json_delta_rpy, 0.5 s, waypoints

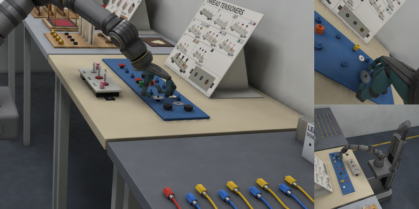R 557 -183 16, 3 0 -100, 98 -20 3, 25, tips 13 14 90, 13 65 91, 6 37 62. Base. Camera 35 -1536 470, 34 89 -31, 94 -33 8

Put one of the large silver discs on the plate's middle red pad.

{"arm": {"position": {"x": 0.9, "y": -0.3, "z": -2.3}, "rotation": {"roll": 0.0, "pitch": -0.1, "yaw": 0.0}, "grip": 0.20, "thumb": {"thumb_x": 0.9, "thumb_y": 4.4, "thumb_z": 0.0}, "index": {"index_x": 0.8, "index_y": -9.7, "index_z": 0.0}, "middle": {"middle_x": 0.0, "middle_y": 0.1, "middle_z": -0.5}}, "base": {"forward": 0.1, "left": -0.4, "turn_left": -0.1}}
